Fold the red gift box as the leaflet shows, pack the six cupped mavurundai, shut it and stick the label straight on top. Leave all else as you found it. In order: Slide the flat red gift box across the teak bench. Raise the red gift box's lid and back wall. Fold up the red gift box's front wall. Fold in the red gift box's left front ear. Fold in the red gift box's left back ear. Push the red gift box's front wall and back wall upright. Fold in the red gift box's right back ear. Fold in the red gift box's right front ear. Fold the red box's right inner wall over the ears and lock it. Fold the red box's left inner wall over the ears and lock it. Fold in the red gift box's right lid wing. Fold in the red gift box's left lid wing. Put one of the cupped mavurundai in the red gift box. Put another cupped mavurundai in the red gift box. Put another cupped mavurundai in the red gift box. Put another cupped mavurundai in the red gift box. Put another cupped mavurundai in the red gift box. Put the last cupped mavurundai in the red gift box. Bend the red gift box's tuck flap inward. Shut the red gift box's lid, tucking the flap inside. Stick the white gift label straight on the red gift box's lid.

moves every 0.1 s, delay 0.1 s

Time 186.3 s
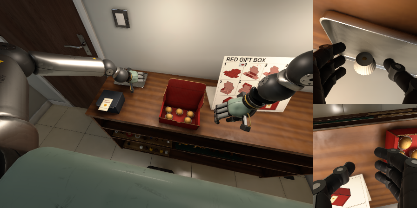C555 R577614311488599511403486519031t500475645i523524647m500524647r477524647e641531256 L467640404519572567402519508062t500540645i523461647m500461647r477461646e398547319 E511555

L502490505483498505500
L502494508477496508500
L501496508475496509500e556485524
L501496507476496508500e560491521
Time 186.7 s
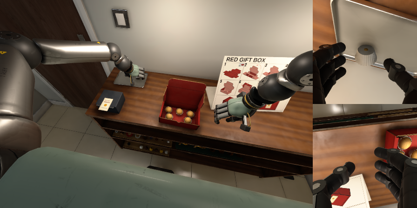C555 R577613311488599511403486519031t500475645i523524647m500524647r477524647e641531257 L468636406512586549401513501062t500540645i523461647m500461647r477461646e409541325 E511555

L501497505479496507500e562497517
L501498504482496506500e566504513
L501496504487498504500
L501497501494499502500
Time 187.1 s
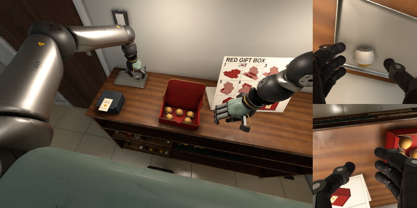C555 R577614311488599511403486519031t500475645i523524647m500524647r477524647e640531256 L468636408500598517400501493062t500540645i523461647m500461647r477461646e438540332 E511555

hold
L498499498
hold
hold
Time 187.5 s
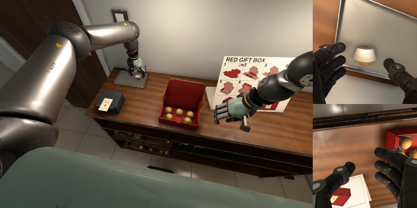C555 R577614311488599511403486519031t500475645i523524647m500524647r477524647e640531256 L468635408499599514400500493062t500540645i523461647m500461647r477461646e440540333 E511555

hold
Lt500506501i500491501m500495501r500492501
Lt500516503i500474501m500484502r500473501
Lt500526502i500457495m500472501r500457495
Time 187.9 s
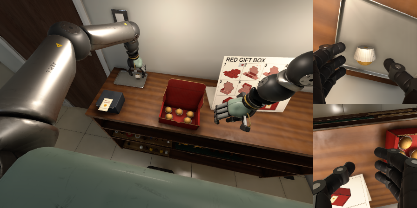C555 R577614311488599511403486519031t500475645i523524647m500524647r477524647e640531256 L468635409499599514400500493063t500541645i523460647m500460647r477460647e440540332 E511555

Lt500530499i500453487m500471499r500453487
Lt500521498i500464485m500479497r500465485
hold
Lt500506498i500490493r500490493
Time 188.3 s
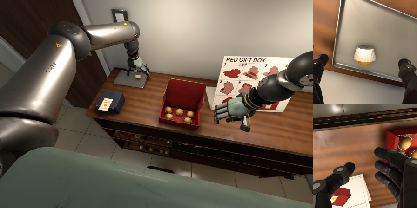C555 R577614311488599511403486519031t500475645i523524647m500524647r477524647e640531256 L468635409499599514400500493122t500570647i523411639m500430648r477411638e440540333 E511555

Li500493494r500494496
Lt500501499m500502500r500494495
Lt500496499i500496497m500506500r500496497
Lt500492500m500509500
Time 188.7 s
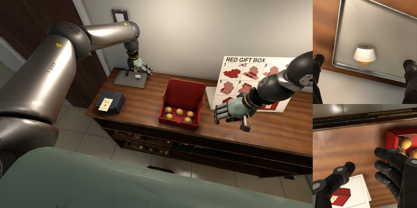C555 R577614311488599511403486519031t500475645i523524647m500524647r477524647e640531256 L468635409499599514400500493126t500574645i523399630m500427647r477399630e440540332 E511555

Lt500490500m500510500
Lt500490500m500510500
Lt500491500m500511500
Lt500493500m500511500
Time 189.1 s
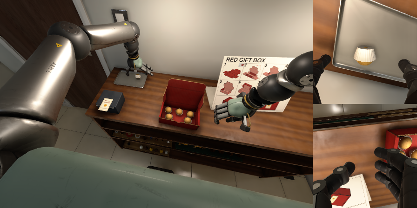C555 R577614311488599511403486519031t500475645i523524647m500524647r477524647e640531256 L468635409499599514400500493108t500564645i523397629m500438647r477397629e440540332 E511555

Lt500494499m500511500
Lt500494499m500511500
Lt500493499m500512500
Lt500492500m500512500
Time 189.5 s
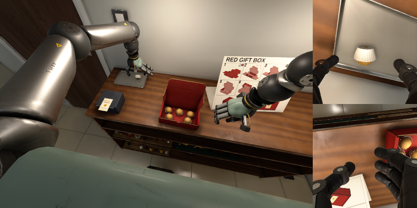C555 R577614311488599511403486519031t500475645i523524647m500524647r477524647e640531256 L468635409499599514400500493088t500557645i523397629m500451647r477397629e440540332 E511555

Lt500492500m500512500
Lt500491500m500505500
Lt500491500m500505500
Lt500491500m500504500
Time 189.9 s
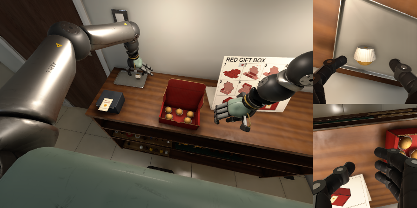C555 R577614311488599511403486519031t500475645i523524647m500524647r477524647e640531256 L468635409499599514400500493067t500549645i523397629m500464647r477397629e440540332 E511555

Lt500491500
Lt500490500
Lt500498500m500505499r500501501
Lt500495499i500503502m500510498r500503503
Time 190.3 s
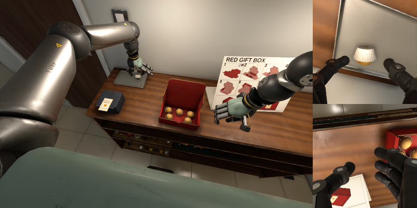C555 R577614311488599511403486519031t500475645i523524647m500524647r477524647e640531256 L468635409499599514400500493054t500539645i523397629m500467647r477397629e440540332 E511555

Lt500498500i500501500m500499500r500501500
L499500498i500500499m500499501r500500499
L499503498499500500500t500498500i500498498m500495501r500498498
L499506498497500500500t500498500
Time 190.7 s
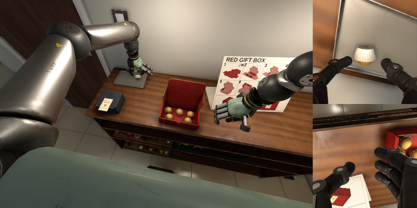C555 R577614311488599511403486519031t500475645i523524647m500524647r477524647e640531256 L468635408499599514400500493047t500536645i523399630m500470646r477400631e440540332 E511555

L499508499497499500500i500500501
L499508500497499500500i500499500
L499508500496500500500
L500506500497500499500
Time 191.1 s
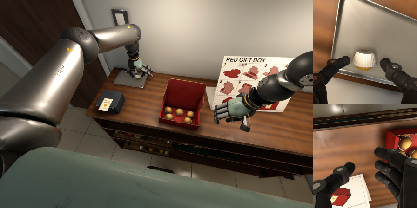C555 R577614311488599511403486519031t500475645i523524647m500524647r477524647e640531256 L468639409498600510400499492048t500534645i523397629m500468647r477397629e446544333 E511555

hold
hold
hold
hold
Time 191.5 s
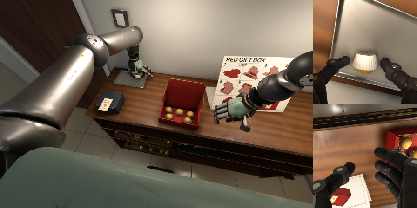C555 R577614311488599511403486519031t500475645i523524647m500524647r477524647e640531256 L468641409499600507400500492048t500534645i523397629m500468647r477397629e451548333 E511555

hold
hold
L498499496
hold
hold
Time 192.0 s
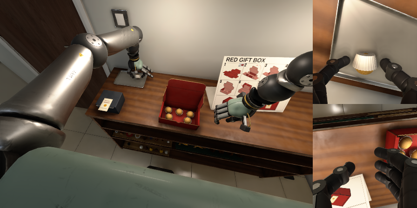C555 R577614311488599511403486519031t500475645i523524647m500524647r477524647e640531256 L468641409499600507400500492048t500534645i523397629m500468647r477397629e451547333 E511555

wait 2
Lt500497500m500504500
Lt500493500m500507500
Lt500490500m500510500
Lt500495500m500505500
